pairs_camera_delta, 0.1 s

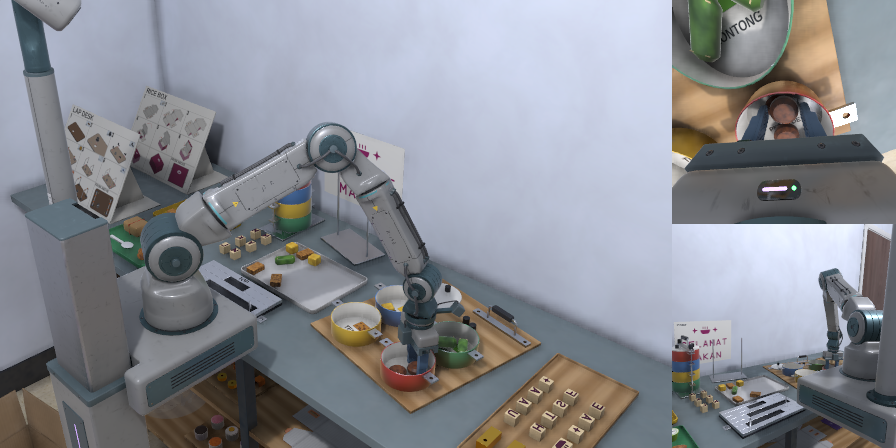R 184 323 1640, 0 88 47, 29 46 -84, 46. Base. Camera 1091, 1 -88 -47

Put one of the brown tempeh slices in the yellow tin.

position x=+0 y=-1 z=-1 rotation rx=+0.0 ry=+0.1 rz=+0.1 | base forward=+0 left=+0 turn_left=+0.0
